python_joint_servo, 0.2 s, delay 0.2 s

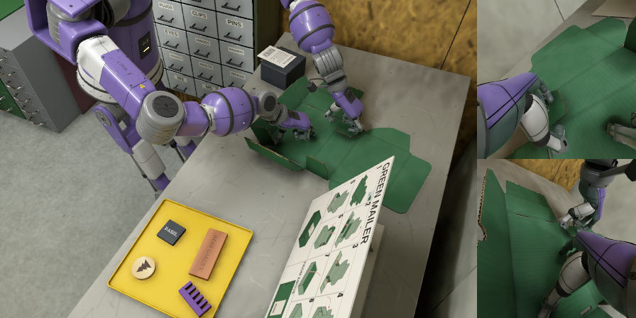R joints 81 18 -98 81 42 -39 42, 505 69 10, 3 3 -100, 74 67 4, 79, tips 15 -19 118, 15 105 124, 6 44 74, -10 40 66. L joints 94 28 -111 63 69 -38 46, 612 167 20, -12 2 -99, -99 10 12, 30, tips 16 -16 107, 16 -78 108, 6 -44 74, -10 -40 66. Torso joints 505. Base. Camera 799 -704 914, -35 53 -77, 87 50 -5
right.servo_j([1.409, 0.308, -1.709, 1.415, 0.730, -0.675, 0.737])
right.gripper.move(0.079)
right.move_thumb(0.015, -0.019, 0.118)
right.move_index(0.015, 0.105, 0.124)
right.move_middle(0.006, 0.044, 0.074)
right.move_ring(-0.010, 0.040, 0.066)
left.servo_j([1.633, 0.492, -1.938, 1.098, 1.196, -0.658, 0.803])
left.gripper.move(0.030)
left.move_thumb(0.016, -0.016, 0.107)
left.move_index(0.016, -0.078, 0.108)
left.move_middle(0.006, -0.044, 0.074)
left.move_ring(-0.010, -0.040, 0.066)
torso.move(0.505)
base.move(0.000, 0.000, 0.000)

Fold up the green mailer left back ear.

right.servo_j([1.396, 0.293, -1.728, 1.378, 0.749, -0.677, 0.722])
right.gripper.move(0.063)
right.move_thumb(0.017, -0.016, 0.121)
right.move_index(0.017, 0.091, 0.128)
right.move_middle(0.006, 0.044, 0.073)
left.servo_j([1.681, 0.543, -1.939, 1.085, 1.327, -0.649, 0.631])
left.gripper.move(0.031)
left.move_thumb(0.016, -0.015, 0.107)
left.move_index(0.016, -0.079, 0.108)
torso.move(0.504)
